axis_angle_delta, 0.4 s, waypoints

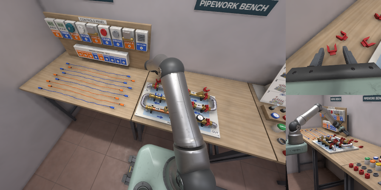R 733 162 87, 55 -59 -59, -73 -68 0, 52. Base. Camera 4 170 708, 57 16 -81, 27 -96 0

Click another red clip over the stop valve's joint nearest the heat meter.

position: 1.4 -0.7 -1.0; rotation: -0.03 -0.06 1.00 6.2
base: 0.0 0.0 0.0
